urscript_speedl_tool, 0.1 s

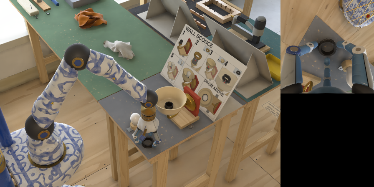R 31 1241 1022, 0 100 0, -69 1 72, 59, tips 0 -38 147, 32 19 147, -33 19 147. Base. Camera 1266, 0 69 73, 100 0 0

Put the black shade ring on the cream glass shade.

speedl(in_tool([-0.005, 0.002, 0.016, 0.00, 0.00, 0.00]), a=5)
rq_move(166)
set_thumb([0.000, 0.012, 0.000])
set_index([-0.009, -0.005, 0.000])
set_middle([0.013, -0.015, 0.000])
set_base([0.000, 0.000, 0.00])
